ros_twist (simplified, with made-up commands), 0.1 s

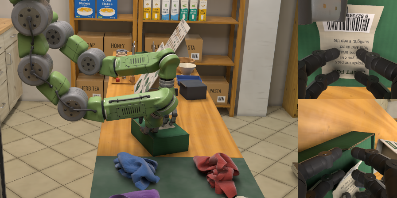R 491 -89 934, -4 77 -64, -3 64 77, 11, tips 19 -14 147, 18 13 146, -18 13 146, -18 -11 146. L 579 -56 928, 0 0 -100, -14 99 0, 22, tips 19 19 147, 18 -19 146, -18 -19 146, -18 19 146. Base. Camera 71 -1640 1592, 25 91 -33, 97 -25 3

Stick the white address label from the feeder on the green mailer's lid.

right_twist: {linear: {x: 0.003, y: 0.008, z: 0.010}, angular: {x: -0.06, y: -0.05, z: 0.00}}
right_gripper: {position: 0.029}
right_thumb: {thumb_x: 0.000, thumb_y: 0.000, thumb_z: 0.000}
right_index: {index_x: 0.000, index_y: 0.000, index_z: 0.000}
right_middle: {middle_x: 0.000, middle_y: 0.000, middle_z: 0.000}
right_ring: {ring_x: 0.000, ring_y: -0.034, ring_z: -0.002}
left_twist: {linear: {x: -0.001, y: 0.005, z: 0.001}, angular: {x: 0.00, y: 0.00, z: 0.00}}
left_gripper: {position: 0.023}
left_thumb: {thumb_x: 0.000, thumb_y: 0.000, thumb_z: 0.000}
left_index: {index_x: 0.000, index_y: 0.000, index_z: 0.000}
left_middle: {middle_x: 0.000, middle_y: 0.000, middle_z: 0.000}
left_ring: {ring_x: 0.000, ring_y: 0.000, ring_z: 0.000}
cmd_vel: {linear: {x: 0.000, y: 0.000}, angular: {z: 0.00}}
